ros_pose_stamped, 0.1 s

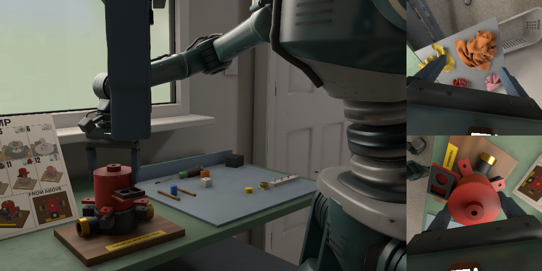R 428 -351 140, 0 0 -100, 95 -32 0, 91. L 345 282 365, 0 0 -100, 0 100 0, 110. Base. Camera 333 563 393, -12 -98 -17, -99 12 0
right_pose: {position: {x: 0.4277, y: -0.3506, z: 0.1400}, orientation: {x: -0.811, y: -0.585, z: 0.000, w: 0.001}}
right_gripper: {position: 0.0914}
left_pose: {position: {x: 0.3455, y: 0.2821, z: 0.3648}, orientation: {x: 0.000, y: -1.000, z: 0.000, w: 0.000}}
left_gripper: {position: 0.1100}
base: {forward: 0.0000, left: 0.0000, turn_left: 0.000}

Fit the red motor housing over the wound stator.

right_pose: {position: {x: 0.4272, y: -0.3510, z: 0.1379}, orientation: {x: -0.811, y: -0.585, z: 0.000, w: 0.001}}
right_gripper: {position: 0.0828}
left_pose: {position: {x: 0.3452, y: 0.2823, z: 0.3648}, orientation: {x: 0.000, y: -1.000, z: 0.000, w: 0.000}}
base: {forward: -0.0001, left: -0.0002, turn_left: 0.000}
